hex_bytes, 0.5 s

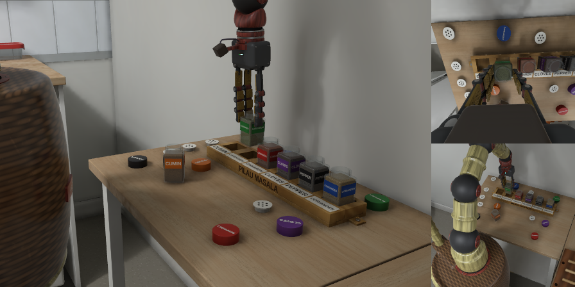R 89 286 1106, 5 100 3, 51 0 -86, 45. Base. Camera 416, 0 31 95, 100 -1 0

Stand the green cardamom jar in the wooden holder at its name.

7ED7F98897FF7F6802B19800800800
